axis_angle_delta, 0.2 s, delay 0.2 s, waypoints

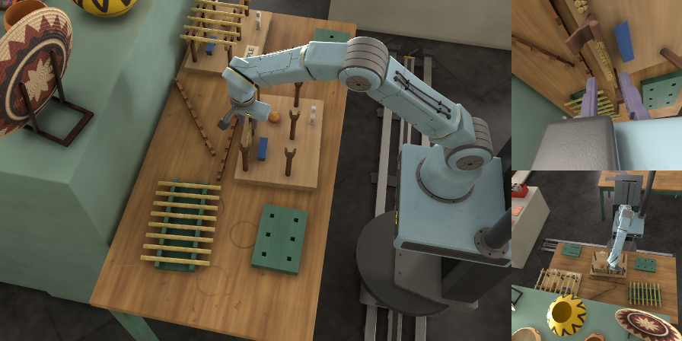R 663 -25 160, 0 0 -100, -98 18 0, 30. Base. Camera 459 825 1294, 10 -52 -85, -98 -19 0

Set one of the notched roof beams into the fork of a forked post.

position: 3.3 -4.1 2.7; rotation: 0.00 0.00 -1.00 30.5; gripper: 3.4
base: 0.0 0.0 0.0
